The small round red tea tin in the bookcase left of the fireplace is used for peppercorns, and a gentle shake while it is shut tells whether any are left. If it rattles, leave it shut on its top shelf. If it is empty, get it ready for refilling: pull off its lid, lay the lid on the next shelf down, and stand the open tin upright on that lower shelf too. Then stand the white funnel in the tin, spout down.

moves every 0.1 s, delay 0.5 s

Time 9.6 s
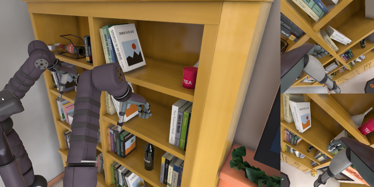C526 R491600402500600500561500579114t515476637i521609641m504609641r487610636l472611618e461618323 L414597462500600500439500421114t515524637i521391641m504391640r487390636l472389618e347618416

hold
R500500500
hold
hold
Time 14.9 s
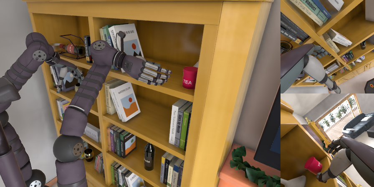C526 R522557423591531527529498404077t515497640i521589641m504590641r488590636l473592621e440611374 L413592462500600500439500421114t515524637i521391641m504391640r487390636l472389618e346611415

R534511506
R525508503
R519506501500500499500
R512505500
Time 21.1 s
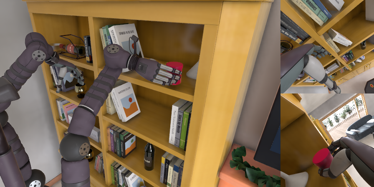C526 R532561428588535532536494407053t516507640i520576641m503576640r487574636l473571621e444611374 L414592462500600500439500421114t515524637i521391641m504391640r487390636l472389618e346610415

R524500492e514501503
R544502486500501500500
R535502489
hold
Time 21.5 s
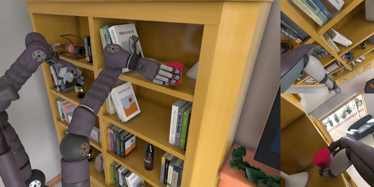C526 R533560427588534532536494407054t515507640i520576641m504576641r487574636l473571621e444611374 L414592462500600500439500421114t515524637i521391641m504391640r487390636l472389618e346610415

hold
hold
hold
Lm500501500
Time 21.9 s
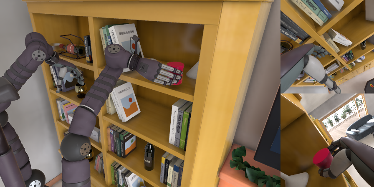C526 R538560426588534532536494407054t515507640i520576641m504576641r487574636l473571621e448611375 L414592462500600500439500421114t515524637i521391641m504391640r487390636l472389618e346610415

Li498500500m500515500r500510501l500502501
R499502498 Li496500500m500549484r501545493l499525508
Li495500500m502567454r502568467l501564496
Li496500500m502549449r503559442l505574461
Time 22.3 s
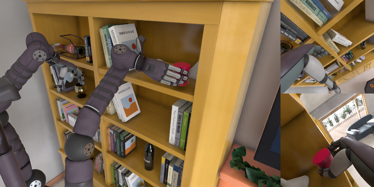C526 R540560426588534532536494407054t515507640i520576641m504576641r487574636l473571621e448611375 L413592462500600500439500421114t515524637i521391641m504391640r487390636l472389618e346610415

Lm502519466r502528448l505544441
Ll504510458
Lm501501492r501500490l502498482
Ll501500494
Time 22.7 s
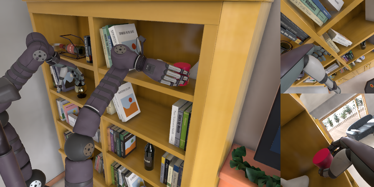C526 R540560426588534532536494407054t515507640i520576641m504576641r487574636l473571621e448611375 L414592462500600500439500421086t515525637i516391641m505456607r489453613l472443621e346610415

R495500494500499500500 L501501497t500496502i500505500l500500496
R488500488499497499500 L504501495499501498500
R479500481499495499500e490488454 L506500493499502497500t500496501i500505500
R472500475499493499500e494487439 L508500491498502496500t500496501i500504500
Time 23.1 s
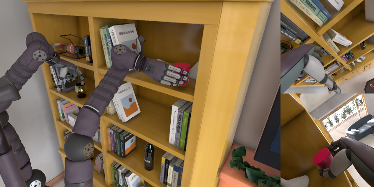C526 R540560426588534532536494407054t515507640i520576641m504576641r487574636l473571621e448611374 L414592462500600500439500421082t515525637i515391641m506464584r491468572l477469567e346610415

R468501472499491499500e501490434 L509499490498502496500t500493502i500505501m500500499r500500499
R469503473498491499500e507495437 L511500491498502496500t500497501i500501500m499500500
R472505478498491499500e509499445 L511500491498502496500t500501500
R474505481497491498500e504501453 L511500492498502496500t500502499
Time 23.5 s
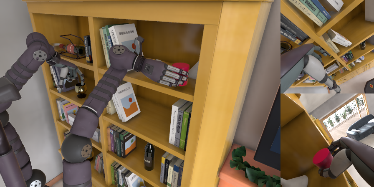C526 R536560423588534535539493408054t515507640i520576641m504576641r487574636l473571621e445609367 L415592461502600499438500422074t515520639i515397641m507465580r491468571l477469563e346610415

R474505483498492498500e494502460 L510500492498502496500r500500501
R472507484497490498500e480505462 L511500490497503495500
R469511484497487498500e465508458 L515499487497504493500
R468515485496483497500e460513453 L519499485496504492500
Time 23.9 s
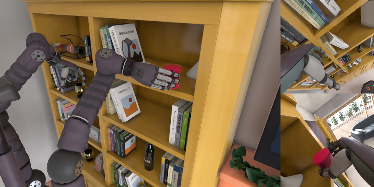C526 R526560415584533543548490413054t515507640i520576641m504576641r487574636l473571621e447607346 L419592458506600496436501423071t515517640i515399641m506465580r491468570l477469563e346610415

R470519487496480497500t499539491i500477494r501494499 L522498482496505491500
R474523491495479497500 L524498481495505490500
R478526496495479497500 L525498481495505490500
R480527500495478497500 L525499482495505490500
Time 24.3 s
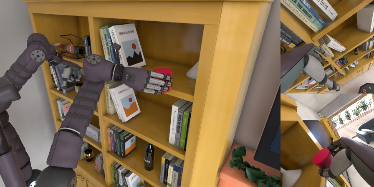C526 R516563411579532552559486420054t515507640i520576641m504576641r487574636l473571621e442608332 L424591455512599493434503425071t515517639i515398641m506465580r491468571l477469563e346610415

R481527503495478497500 L524499482495505490500
R482527505495478496500 L525499482495506490500
R483527506495478496500 L525499481494506490500
R483527506495478496500 L525499482494505490500
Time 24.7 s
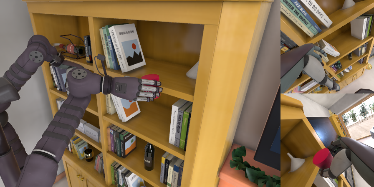C526 R507569409567532566573480435054t514507640i522576641m504576641r488575637l473571621e432614315 L431590449521597488430506428071t515517639i515398641m506465580r491468571l477469563e346610415

R483527506495478496500t502539491r500493498 L525499482494505490500
R482527507495478496500 L525499482495505490500
R482527507495478496500 L525499482495505490500
R483527508495478496500 L525500483495505490500
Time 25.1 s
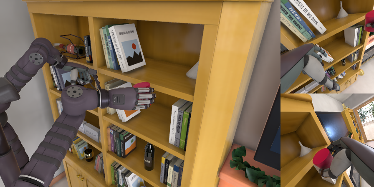C526 R499579411548534581587472460054t514507640i522576641m504576641r488575637l473571621e430620302 L441589442532593480426511433071t515517639i515398641m506465580r491468571l477469563e345611415

R483527508495478496500 L525499482495505490500
R483527508495478496500 L525499482495506490500
R483527508495478496500 L525499482495506490500
R483526508495479496500e534513483 L525500483494505490500
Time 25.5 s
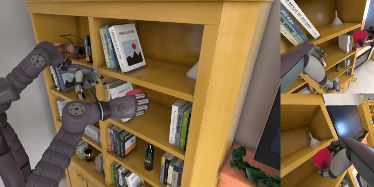C526 R492588414528537589593466485054t514507640i522576641m504576641r488575636l473571621e433627292 L450588436541587472424515437071t515517639i515398641m506465580r491468571l477469563e345611414

R484525509495479496500e537512486 L524500484495505490500
R485524509495480497500 L523500484495505491500
R487521508496483497500 L521500486496504492500
R490515506497487498500 L517500488496503493500
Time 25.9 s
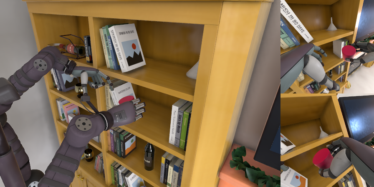C526 R486596416507541591592461511054t514507640i522576641m504576641r488575636l473571621e439632284 L459587429548580465422521441071t515517639i515398641m506465580r491468571l477469563e345611415

R493509504t503539491 L513500490497503494500
R496504502 L509500493
L505501496499501497500
hold
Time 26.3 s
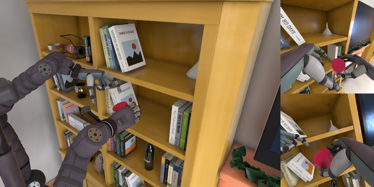C526 R480604419489545588585459532054t514507640i522576641m504576641r488575636l473571621e451636280 L467586424554573458421526444071t515517639i515398641m506465580r491468571l477469563e345611415

hold
hold
hold
hold
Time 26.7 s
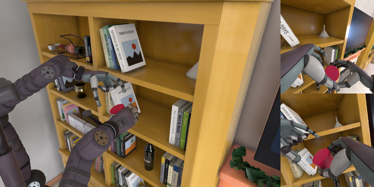C526 R478605419485546587584459536054t516507640i522576641m504576641r488574636l473571621e454637279 L471586422556570456421528445071t515517639i515398641m506465580r491468571l477469563e346611416

R500501501
R501501502 L499502501
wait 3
L501505500t500498500i500502500
L502510499t500494500i500505500
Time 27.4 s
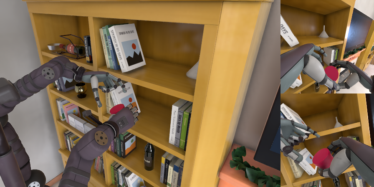C526 R478605419485546587584459536054t516507640i522576641m504576641r488574636l473571621e454637280 L471586421557569455422529445071t515517639i515398641m506465580r491468571l477469563e345611415

L505517497501500500500t500494500i500505500
L506522496502499500500t500494500i500505500
L508524496t500494500i500505500
L508525497t500494500i500505500
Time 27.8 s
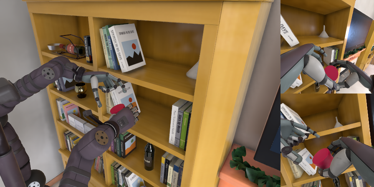C526 R479605420485546587584459536054t516507640i522576641m504576641r488574636l473571621e454637280 L471587422557569455422529445068t515516639i515400641m506465580r491468571l477469563e345611415

L507522499t499495500i500505500
L506518500t500495500i500505500
Lt500495500i500505500
Lt500495500i500505500
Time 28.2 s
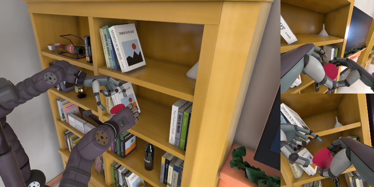C526 R479605420485546587584459536054t516507640i522576641m504576641r488574636l473571621e454637280 L473592420557570457422529445058t516508639i515406641m506465580r491468571l477469563e343611414

L500503501t500496500i500505500
Lt500497500i500505500
Lt500497500i500505500
Li499500500
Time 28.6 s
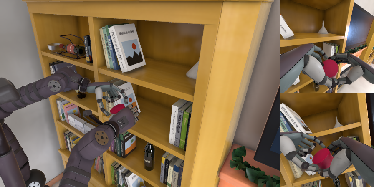C526 R479605420485546587584459536054t516507640i522576641m504576641r488574636l473571621e454637280 L475598420557570457422530445047t515501639i515413641m506465580r491468571l477469563e343611413

Lt500502500i500501500
Lt500488500i501516498m501500498r500500498l500499498
L499499500t501472498i502531493m501500496r500500496l501499497
L498497500t502461493i503540487l500499497
L497495500m500500496r500500496l500499497
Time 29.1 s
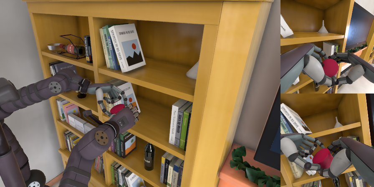C526 R479605420485546587584459536054t516507640i522576641m504576641r488574636l473571621e454637280 L475599420557570457422530445041t515497639i515417641m506465580r491468571l477469563e342611413

L497494501t502461493i504540487m500500496r500499496l500499497
L496494501m500500496l500499497
L497494501m500500496r500499497l500499497
L496492500t503462492m500500496r500499497l500499497
L496491500
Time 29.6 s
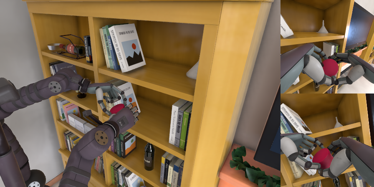C526 R479605419485546587584459536053t516507640i522576641m504576641r488574636l473571621e454637280 L475598420557570457422530445037t515494640i514420640m507465575r491468566l478467559e343611413

L495491500m500499497r500499497l499499497
L495491501
Rt500539490i498477494r501495499 L495490501
L495489501m500499498r499498499
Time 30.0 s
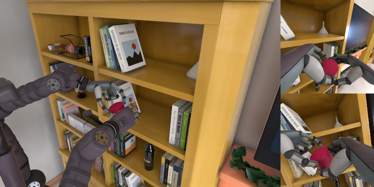C526 R479605420485546587584459536053t516507640i522576641m504576641r488574636l473571621e454637280 L474595420557570457422530445037t514494640i514420640m507464570r491466561l478466555e343611413

L495489501
L495490501
L497493501
L498497500
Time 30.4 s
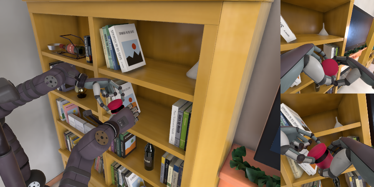C526 R479605420485546587584459536053t516507640i521576641m504576641r488574636l473571621e454637280 L472592420557570457422530445037t515494640i514420640m507464567r491465559l477465552e343611413

hold
hold
hold
R506505494500502502500 L506507507500498501500
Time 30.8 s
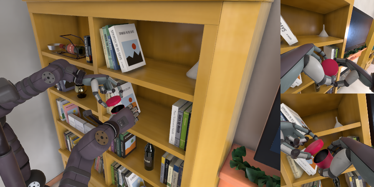C526 R479605420485546587584459536053t516508640i521576641m504576641r488574636l473571621e454637280 L471588420557570457422530445038t515494640i514420640m507463565r490464558l477465552e344611414

R514511487500504505500 L514514514500495503500
R526518477501507510500 L525525522499492506500
R535524470502509513500e491520484 L534533527498489508500
R541528465503511515500e489523482 L541539529498487510500
R543530462503512516500 L545542528498487510500
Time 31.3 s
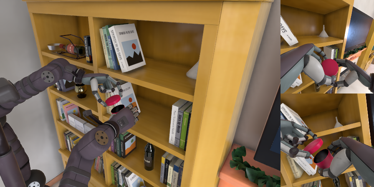C526 R480606419485546587584460535053t516508640i521576641m504576641r488574636l473571621e454637280 L472588421557570458423529444038t515494640i514420640m507463565r490464558l477465552e344611414

R543530462503512516500 L547545524498487510500
R541529464502511516500 L548546519498487509500
R534524469502510513500t499538490 L550547514498487509500
R526519476501508510500e494510495 L551547509498488508500
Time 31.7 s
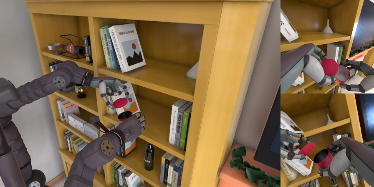C526 R491613409488542590593472525053t516508640i521576641m504576641r488574636l473571621e451643274 L483599430555575463428521434038t515494640i514420640m507463565r490464558l477465552e351610419

R516512486501505506500e498506497 L552547507498488508500
Re501502499 L552547505498488508500
R502503498 L551547504498489508500
L550548505499489507500
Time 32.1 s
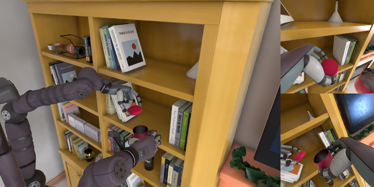C526 R504621399492538592598487514053t516508640i521576641m504576641r488574636l473571621e446650270 L497612437551580468435512425038t515494640i514420640m507463565r490464558l477465552e364610430

R499501500499500500500 L546546506499491506500
L540544507499493504500
R498500501 L529536507
L519528507500498501500
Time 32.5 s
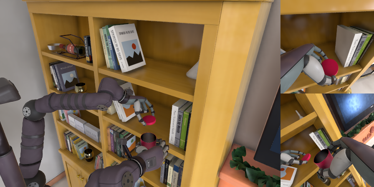C526 R508624395494537593599492510053t516508640i521576641m504577641r488575636l473571621e445652269 L514628439547584472445504417038t515494640i514420640m507463565r490464558l477465552e383613437

L509516505
hold
hold
hold
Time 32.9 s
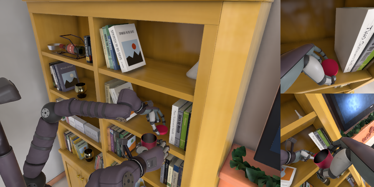C526 R509624395494538592599492510053t516508640i521576641m504577641r488575636l473571621e445652269 L528643442544586475452499412038t515494640i514420640m507463565r490464558l477465552e398618440

hold
hold
hold
R497500500 L497500500
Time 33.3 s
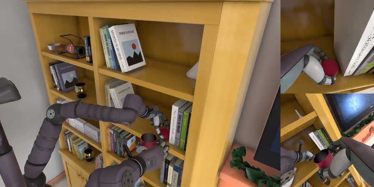C526 R508624395494538592599492510053t516508640i521576641m504577641r488575636l473571621e445652269 L531647443544586476453499412038t515494640i514420640m507463565r490464558l477465552e401619440

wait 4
L499501501
L499503501
L499505500
L498506500
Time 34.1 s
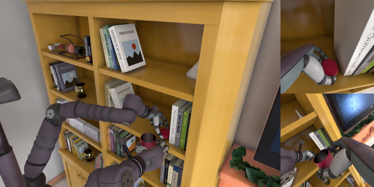C526 R508624395494538592599492510053t516508640i521576641m504577641r488575636l473571621e445652269 L531647443544586476453499412038t515494640i514420640m507463565r490464558l477465552e400619440

L498506500
L498506501
L498507501
L499508501
L499500500
Lt501462493
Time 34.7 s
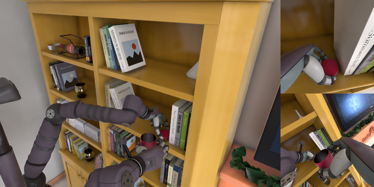C526 R508624395494538592599492510053t516508640i521576641m504577641r488575636l473571621e445652269 L531648443544586476453499412038t515494640i514420640m507463565r490464558l477465552e400619440

hold
Rt498538490i499476494r500494499
hold
hold
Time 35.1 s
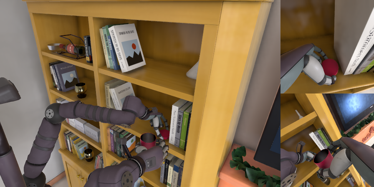C526 R508624395494538592599492510053t516508640i521576641m504577641r488575636l473571621e445652269 L531648443545586476453500412038t516494640i515420641m507463565r490464558l477465552e400619440

L499501501t501476497i503526494
Lt500496500i500505500
Lt500502500i499498500
Lt500503500i499496500
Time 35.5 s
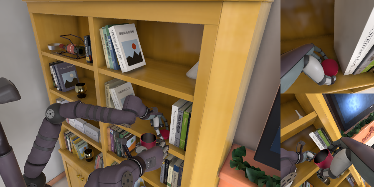C526 R508624395494538592599492510053t514508640i521576641m504577641r487575637l473571621e445652269 L531648443544586476453499412038t515494640i514420640m507463565r490464558l477465552e400619440

Lt501508500i500492500m500501502r500501502l500501502
Rt501538490 Lt501512500i501488500m500501507r500502506l501502505
Lt501508500i501489500m500503509r501504508l501503507
Lt500502499i500492499m500502509r501503508l501502507
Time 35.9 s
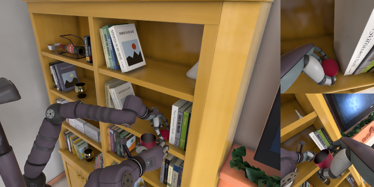C526 R508624395494538592599492510053t514508640i521576641m504577641r487575637l473571621e445652269 L531648443544586476453499412041t514497640i514419641m507463565r490464558l477465552e400619440

L497499500t500499500i500499500m500500507l500501505
L494493500i500504500r500500503
L487486500i500506500r500500502
L476477499499499499500m500500501l500500501
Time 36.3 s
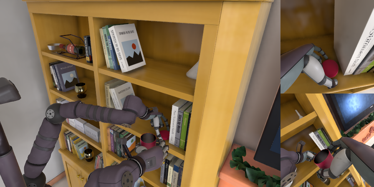C526 R508624395494538592599492510053t514508640i521576641m504577641r487575637l473571621e445652269 L531648443544586476453499412057t515508640i515405641m507465574r491467565l478468558e400619440

L463473498497497497500
L448473496495495495500
Re496497502 L446479495494495494500
Re485491506 L461488496
